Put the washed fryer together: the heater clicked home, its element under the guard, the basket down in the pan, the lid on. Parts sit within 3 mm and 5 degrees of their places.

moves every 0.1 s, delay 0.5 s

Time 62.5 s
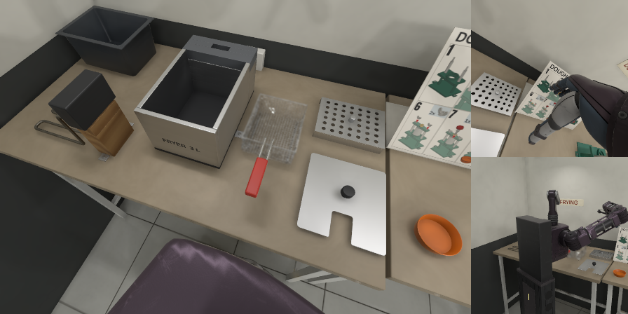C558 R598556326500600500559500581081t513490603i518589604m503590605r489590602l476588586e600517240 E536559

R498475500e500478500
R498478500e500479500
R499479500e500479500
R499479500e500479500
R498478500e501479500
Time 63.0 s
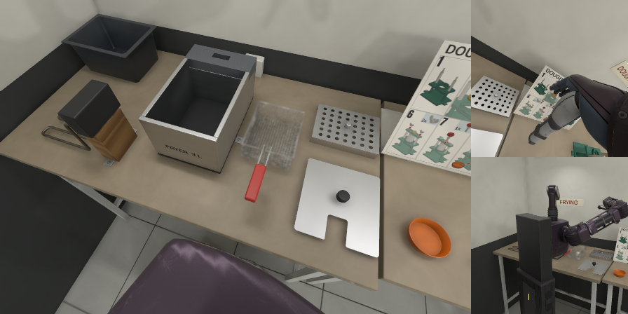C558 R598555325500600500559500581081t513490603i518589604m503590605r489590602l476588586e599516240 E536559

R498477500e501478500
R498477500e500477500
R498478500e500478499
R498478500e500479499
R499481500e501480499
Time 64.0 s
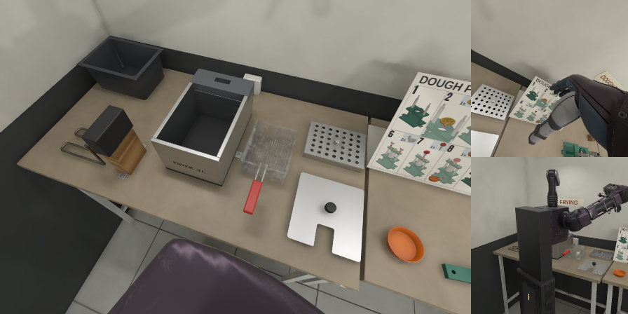C558 R598555326500600500559500581081t513490603i518589604m503590605r489590602l476588586e599516240 E536559

hold
hold
B501502501
B502508505
B504517511
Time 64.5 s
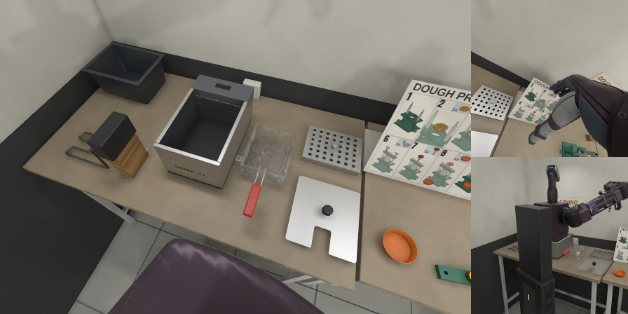C558 R598557326500600500559500581081t513490603i518589604m503590605r489590602l476588586e599517240 E536559

B505525517
B507533522
B509541527
B511548532
B511554536
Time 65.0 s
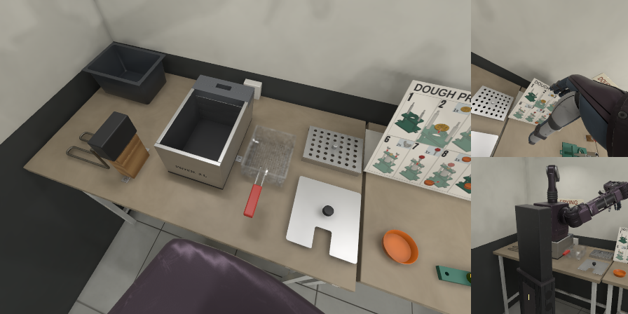C558 R598556326499600500559500581081t513490603i518589604m503590605r489590602l476588586e599516241 E536559

B512559539
B513564542
B513566544
B513569546
B514571547
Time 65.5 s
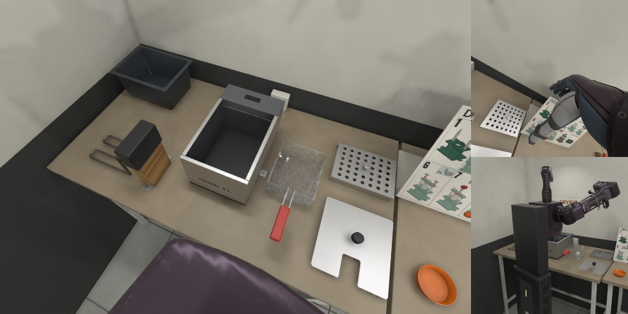C558 R598556326500600500559500581081t513490603i518589604m503590605r489590602l476588586e599516241 E536559

B514572547
B514570546
B514569546
B513566544
B512561540
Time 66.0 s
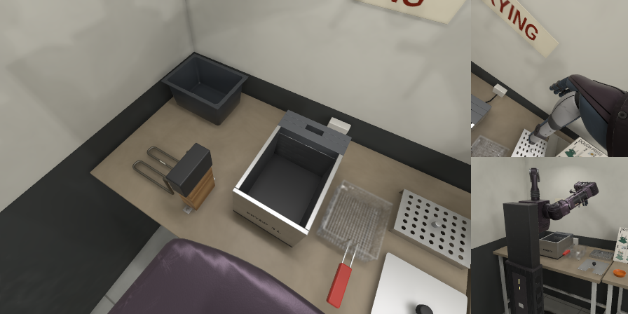C558 R598556326500600500559500581081t513490603i518589604m503590605r489590602l476588586e599516240 E536559

B512557538
B511551534
B509545530
B508538525
B507530520
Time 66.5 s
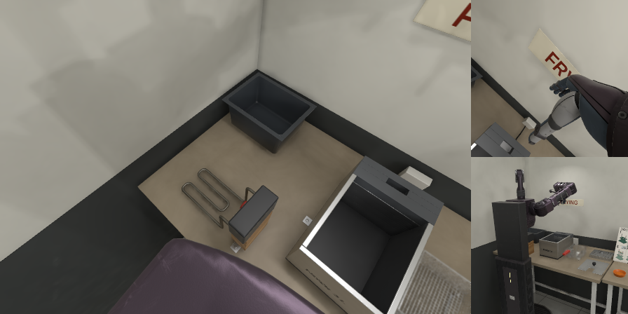C558 R598556325500600500559500581081t513490603i518589604m503590605r489590602l476588586e600516239 E536559

B505522515
B503514509
hold
hold
hold
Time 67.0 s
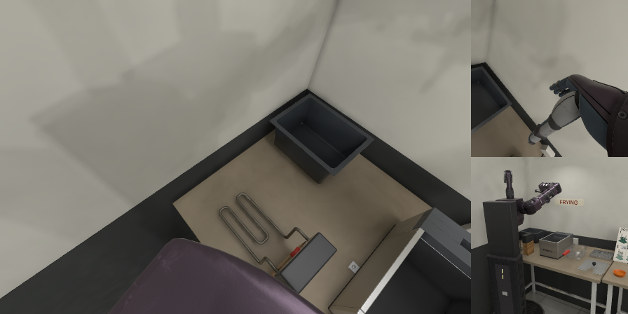C558 R598556325500600500559500581081t513490603i518589604m503590605r489590602l476588586e600516239 E536559

hold
hold
hold
hold
hold
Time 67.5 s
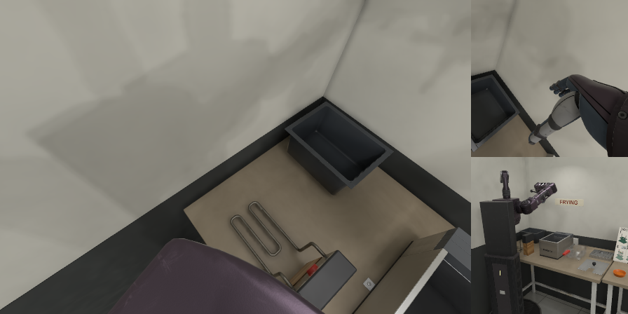C558 R598556325500600500559500581081t513490603i518589604m503590605r489590602l476588586e600516239 E536559

hold
R498500500500499499500
R497503501502496497500
R496509501504490493500
R493515499507483490500e509507485
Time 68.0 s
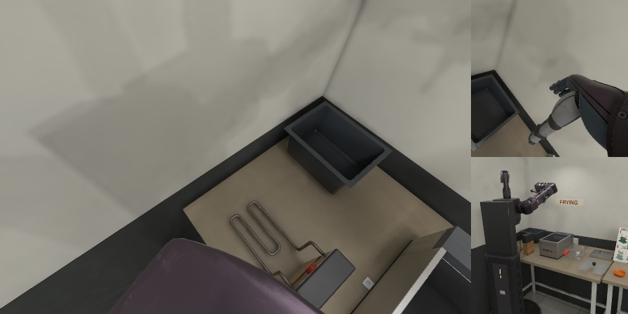C558 R598556326500600500559500581081t513490603i518589604m503590605r489590602l476588586e600516240 E536559

R484521496510475487500e511509480
R472525492512468486500e513512476
R458527486512462487500e513515475
R446526478512459490500e512515473
R439523471511459493500e511516473
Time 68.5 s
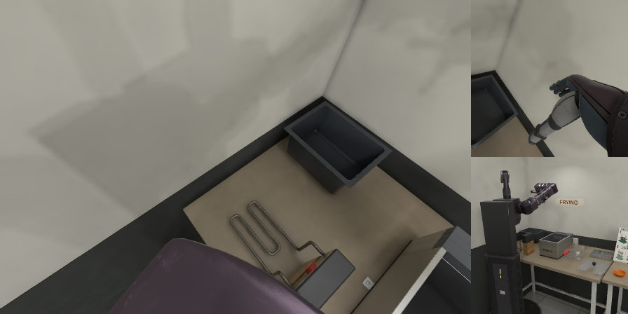C558 R598558326504600502554496584081t513490603i518589604m503590605r489590602l476588586e601517239 E536559

R439519466510463496500e509514475
R448514468507470499500e506510481
R463508476505479500500e503506487
R480504487502489500500
hold
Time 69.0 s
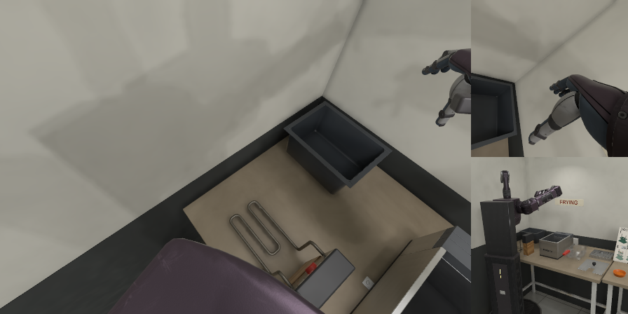C558 R584570322517594528499472596081t513490603i518589604m503590605r489590602l476588586e606523228 E536559

R498500500
hold
hold
hold
R498499504501499500500
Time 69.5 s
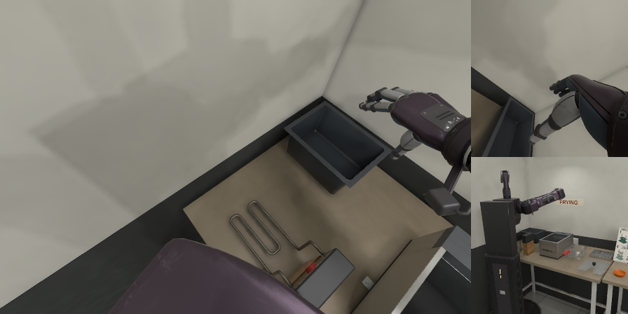C558 R562576309504589544456462581081t513490603i518589604m503590605r489590602l476588586e609528220 E536559

R497497511504496499500
R494495520507491497500e498500514
R490495529511487495500e497499522
R485496535513482493500e495500529
R480499537513476491500e493504535
R475506537513471488500e490506541
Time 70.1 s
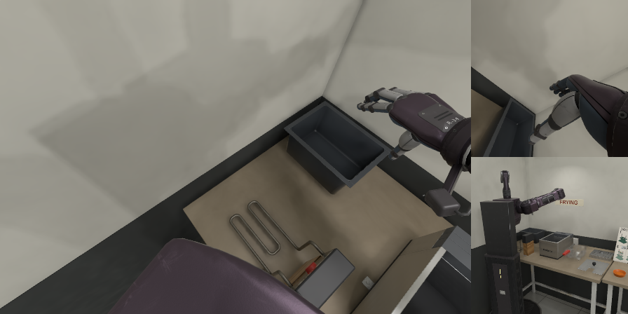C558 R561576310503589545455461580081t513490603i518589604m503590605r489590602l476588586e609528220 E536559

R472515533511467484500
R471529526507463480500
R473540519504461477500e480516548
R478551512499460473500e476520549
R488558507494462469500e473522546
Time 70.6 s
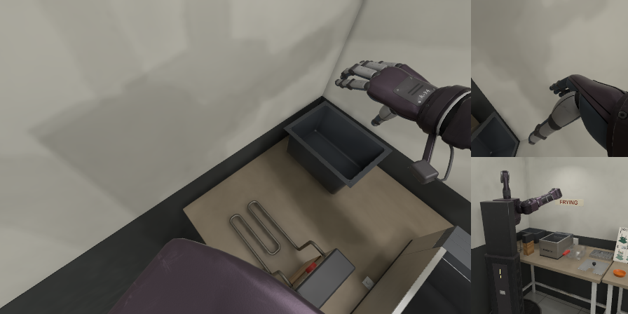C558 R555574326496579561430454554081t513490603i518589604m503590605r489590602l476588586e607528232 E536559

R500560503490466467500e469521544
R510558501488470465500e467521540
R518551500487476464500e467519534
R523541500487481465500e468518529
R524530500487486468500e469517525
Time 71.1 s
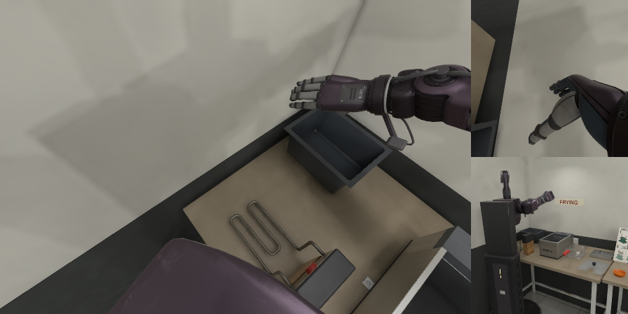C558 R542592336485579560401486494081t513490603i518589604m503590605r489590602l476588586e598534256 E536559

R522519501489491473500e473513519
R518512500492494478500e480511513
R513506500495496485500
R507502500497498491500
hold
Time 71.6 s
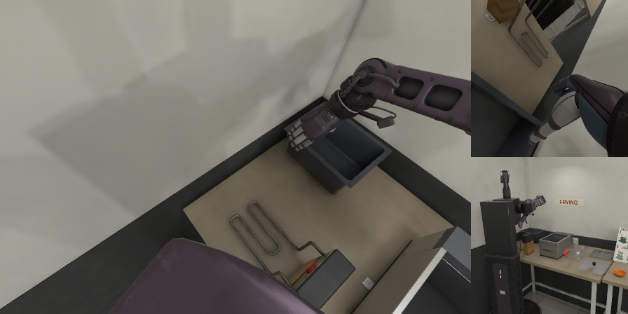C558 R551618336512591539420533450081t513490603i518589604m503590605r489590602l476588586e582545274 E536559

hold
hold
R499500499
R499503499t500505501i500495501m500495500r500495500l500497502
R499513499
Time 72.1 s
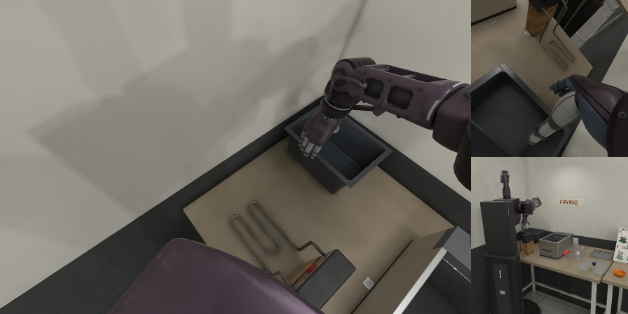C558 R559623337535588531436547439081t513490603i518589604m503590605r489590602l476588586e573550280 E536559

R500525499t500505501i500494501m500495500r500495500l500497502e500528499
R500536500t500506500i500495500m500495500r500495500l500496502e497539498
R501538499i500495500m500495500r500495500e495540498
R500532499t500505500i500496500m500495500r500495500l500497502e493532498
R499522499t500505500i500496500m500495500r500495500e494523498
R499511499t500506500i500496500m500495500r500495500l501497501
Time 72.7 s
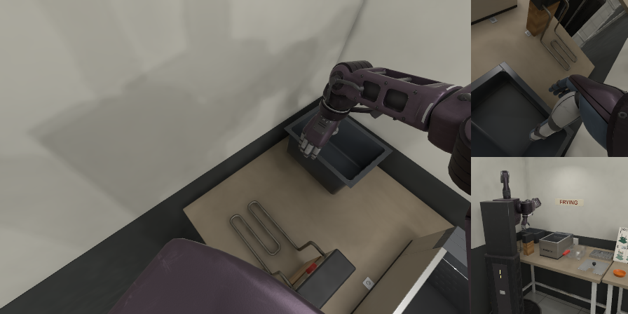C558 R559626337535588531436547439078t513494604i518584605m503585605r490585602l476585587e573551281 E536559

Rt500505500i500496500m500495500r500495500l500495502
Rt500505500i500496500m500495500r500495500l500494501
R499499500t500505500i500496500m500495500r500495500l500495501
Rt500505500i500496500m500495500r500495500l500495500
Rt500504500i500496500m500495500r500495500l500496500
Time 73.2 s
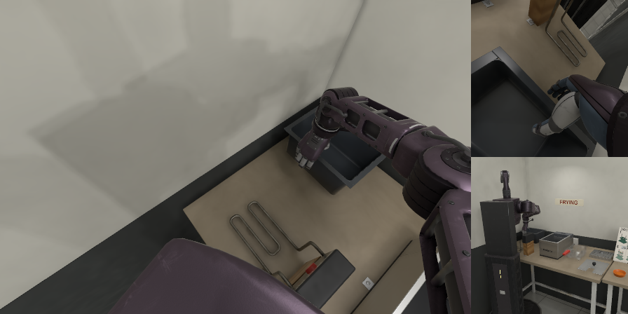C558 R559641336535588531436547439062t513502604i518576606m503578605r490577602l477580590e570568280 E536559

Rt500504500i500495500m500495500r500495500l500496500
Rt500504500i500495500m500495500r500495500l500496500
Rt500504500i500495500m500495500r500495500l500496500
Rt500504500i500495500m500495500r500495500l500496500
Rt500504500i500495500m500495500r500495500l500496500
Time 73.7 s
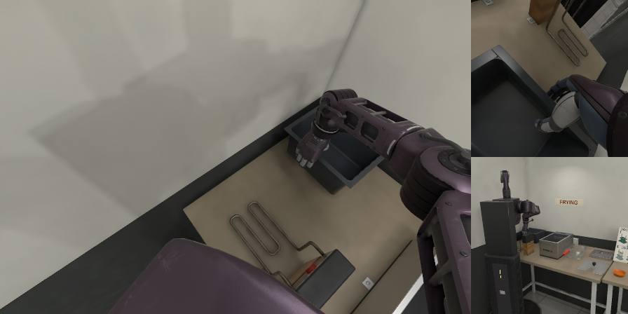C558 R560642337535588531436547439048t513510604i517570605m504570605r490570602l477570592e570569280 E536559

Rt500504500i500494500m500495500r500495500l500496500
Rt500504500i500494500m500495500r500495500l500496500
Rt500504500i500494500m500495500r500495500l500496500
Rt500504500i500494500m500495500r500495500l500495500
Rt500504500i500494500m500495500r500495500l500495500
